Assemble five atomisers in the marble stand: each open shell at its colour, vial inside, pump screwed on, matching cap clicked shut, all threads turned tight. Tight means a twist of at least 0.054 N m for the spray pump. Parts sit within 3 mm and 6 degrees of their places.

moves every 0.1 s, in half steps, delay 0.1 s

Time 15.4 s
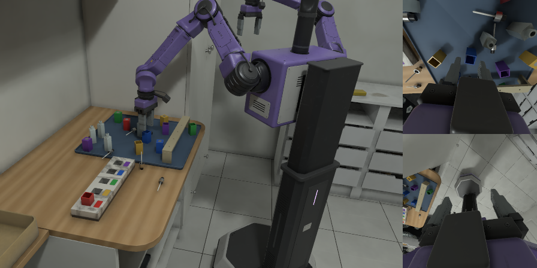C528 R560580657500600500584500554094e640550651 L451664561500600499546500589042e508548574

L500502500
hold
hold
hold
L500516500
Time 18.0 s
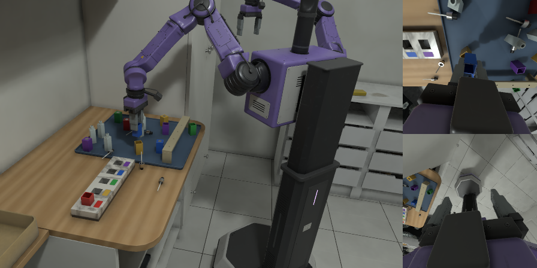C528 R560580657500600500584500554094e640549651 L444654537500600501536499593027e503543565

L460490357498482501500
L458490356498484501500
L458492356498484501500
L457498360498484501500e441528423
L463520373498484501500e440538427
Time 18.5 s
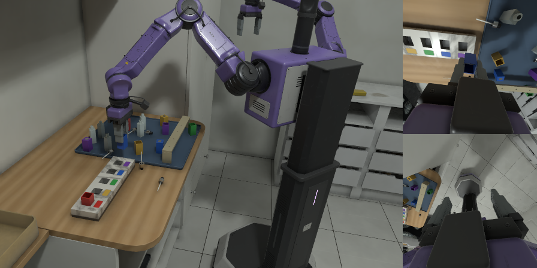C528 R560580657500600500584500554094e640550651 L435652506501600500524500597027e488546547

L469544396498486501500e442548433
L481566431e450550447
L488572464e463544465
L497554488e477530484
L500530500501500502500e490514494
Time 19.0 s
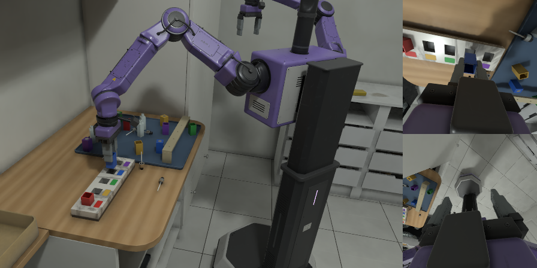C528 R560580657500600500584500554094e640550651 L430663492501600500518500598027e478555537

hold
hold
hold
hold
L498502501
L500504500
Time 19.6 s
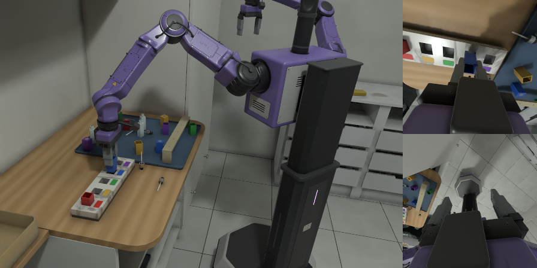C528 R560580657500600500584500554094e640549651 L430664492500600500518500598027e478556537

L500508500
L500510500
L500512500
L500514500
L500514500
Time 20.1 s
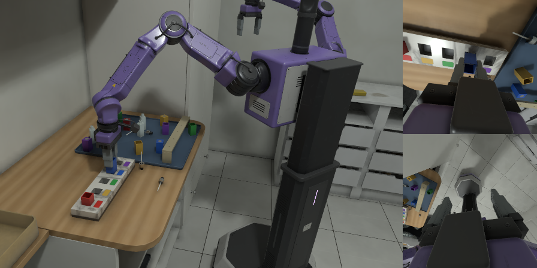C528 R560580657500600500584500554094e640549651 L430666493500600500518500598027e477557536

L502516499
L502516499
L502516499
L500514500
L500514500
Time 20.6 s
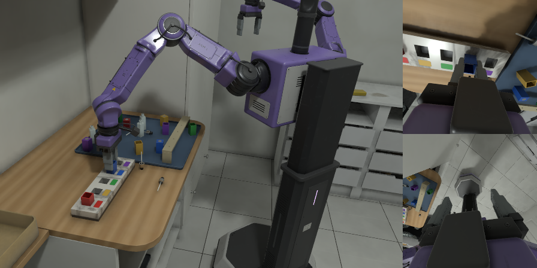C528 R560580657500600500584500554094e640549651 L430669492500600500518500598027e476559536

L500514500
hold
L500506500
L500500500
hold
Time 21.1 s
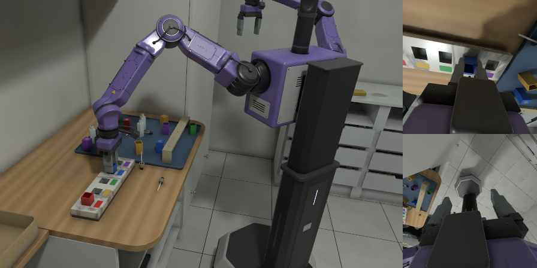C528 R560580657500600500584500554094e640549651 L430671492500600500518500598027e475559535

hold
hold
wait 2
L500500500500500500512
hold
hold
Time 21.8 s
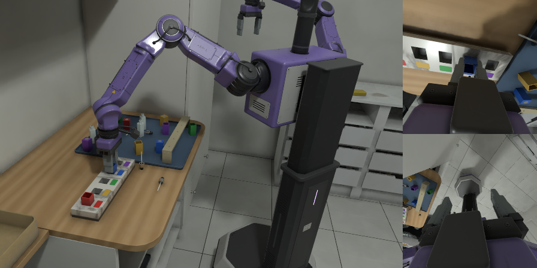C528 R560580657500600500584500554094e640549651 L430671492500600500518500598038e475559535

hold
L500496500
L500474500
L501448504500498500500
L512430530500488500503
L525426566500476500500
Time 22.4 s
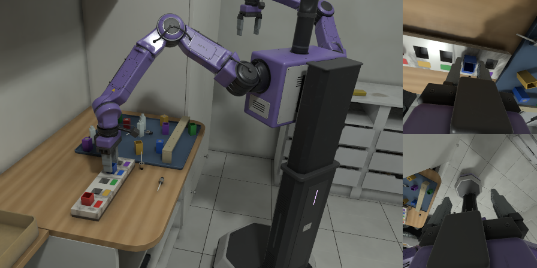C528 R560580657500600500584500554094e640549651 L430667493500600500518500598039e478556537

L538446599500462500500
L544470623500454500500e558466598
L550492634500448500500e559478602
L549500638500446500500e561486601
L551504637499446498500e566490596
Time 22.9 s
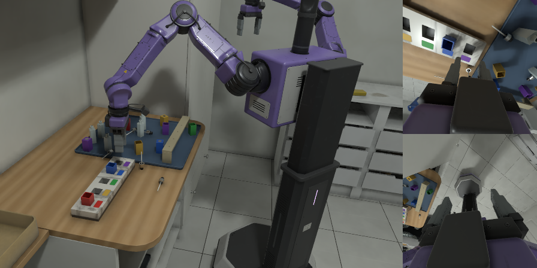C528 R560580657500600500584500554094e640549651 L438658513499600500491500600042e489549555

L550506636501448498500e568494587
L543522610501458498500
L530540579502470499500
L516540543
hold
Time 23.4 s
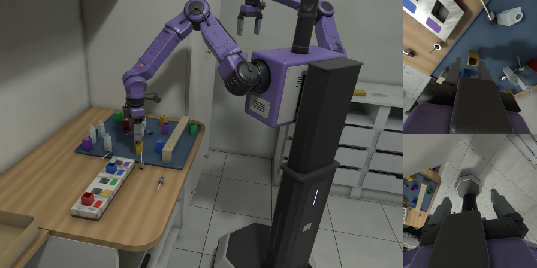C528 R560580657500600500584500554094e640549651 L446662535500600500462500592042e498549567

L502512506500498500500
hold
hold
hold
L500516500
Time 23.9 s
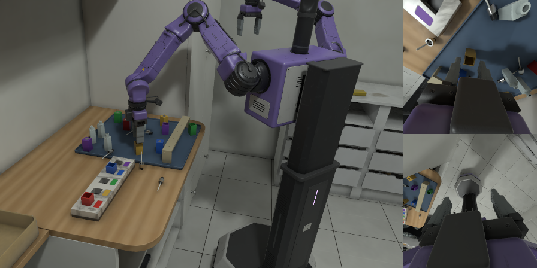C528 R560580657500600500584500554094e640549651 L447664537500600500460500592042e498550568

L499532498500498500500
L500544500
L500546500
L500532500
hold
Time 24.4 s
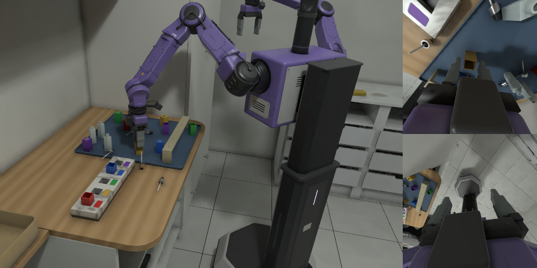C528 R560580657500600500584500554094e640549651 L447671537500600500459501591042e493553567

hold
L500500500500500500479
hold
L500500500
hold
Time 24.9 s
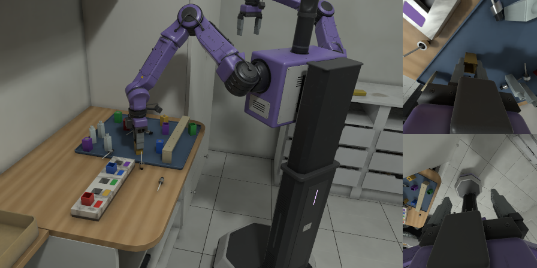C528 R560580657500600500584500554094e640549651 L447672537500600500459500591027e493554567

L500496500500500500493
L500474500500500500504
L499444496e529474507
L494412477500506500500e537460498
L486398450500512500500e529456484
L477414411500522500500e498466457
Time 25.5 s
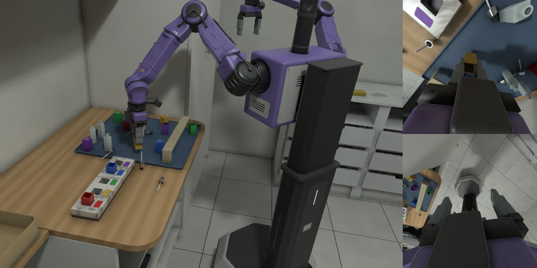C528 R560580657500600500584500554094e640549651 L446661534500600500461500592027e498548566

L467444381500528500500e468482436
L461472361500532500500e445498420
L457486352500534500500e437508409
L458492350500534500500e438514405
L458492350500534500500
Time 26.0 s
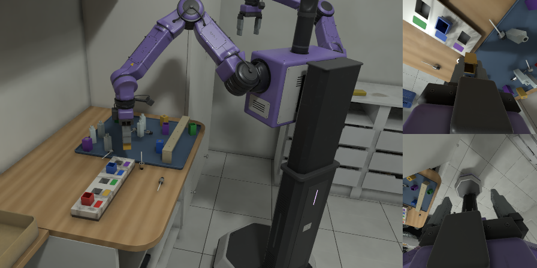C528 R560580657500600500584500554094e640549651 L438654509500600501481499598027e489547551

L461490351498534501500
L459490352498536501500
L456492350498536501500
L457496352498536501500
L461518366499532502500e463554398
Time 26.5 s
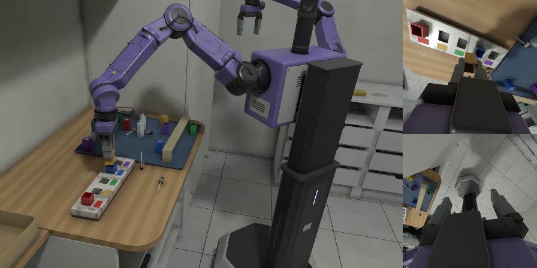C528 R560580657500600500584500554094e640549651 L431652482501600501503499600027e481551534

L468542386499526502500
L479566425499518502500
L487572460
L494556487
hold
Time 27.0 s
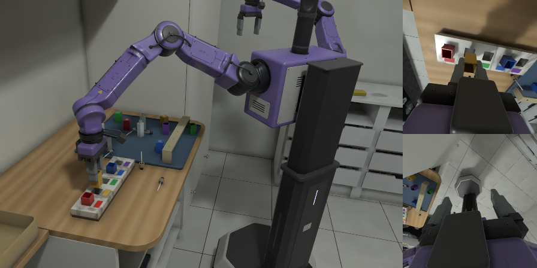C528 R560580657500600500584500554094e640550651 L426661464500600500518500598027e474562517

L499510502
hold
hold
L500500500
L500502500
L502506499
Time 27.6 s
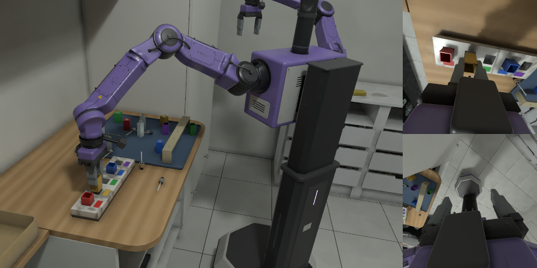C528 R560580657500600500584500554094e640549651 L425664464500600500518500598027e473564516

L501508498
L501510498
L499512498
L500514500
L501514502
